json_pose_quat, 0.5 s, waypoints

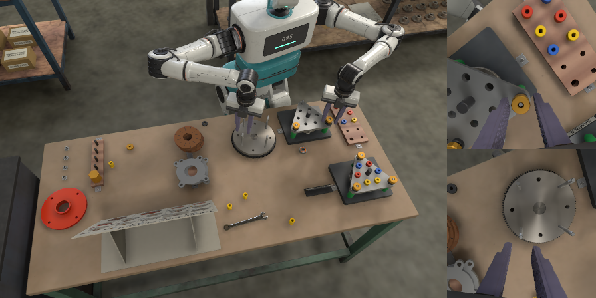R 359 -300 162, -1 0 -100, 69 72 0, 33. L 442 68 105, 0 0 -100, 68 73 0, 40. Base. Camera 980 -695 1157, -48 24 -84, 44 90 0
{"right": {"position": [0.359, -0.300, 0.162], "rotation": [0.003, -0.374, -0.927, -0.001], "gripper": 0.033}, "left": {"position": [0.442, 0.068, 0.105], "rotation": [0.002, -0.368, -0.930, 0.001], "gripper": 0.040}, "base": [0.000, 0.000, 0.000]}

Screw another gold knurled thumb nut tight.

{"right": {"rotation": [0.002, -0.374, -0.927, -0.001]}, "left": {"rotation": [0.002, 0.131, -0.991, 0.001]}}
